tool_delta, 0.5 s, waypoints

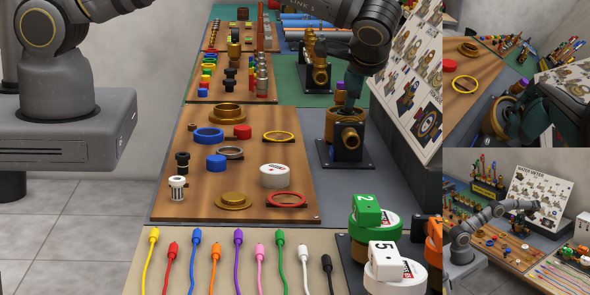R 224 360 1252, -13 99 8, 22 -5 97, 6, tips 15 25 91, 15 50 92, 5 38 54. Base. Camera 1264, 0 32 95, 100 0 0

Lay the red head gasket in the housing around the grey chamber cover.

R499500502500500500507t499496500i499507500m500500504 B500500500
